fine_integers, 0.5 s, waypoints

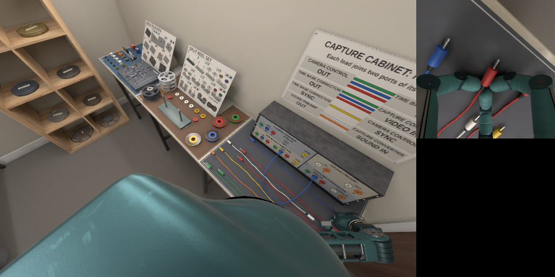R 464 -316 858, 0 0 -100, -100 -4 0, 11, tips 0 -17 136, 13 8 136, -9 5 136. Base. Camera 81 48 1614, 40 37 -84, 68 -73 0
46381,-31551,85774,-22635,21776,-26,1143,0,-1669,13618,1334,770,13620,-861,497,13625,0,0,0

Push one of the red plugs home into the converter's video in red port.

46400,-31567,85695,-22638,21777,-18,743,0,-1699,13635,1421,763,13681,-190,141,13640,1,0,2
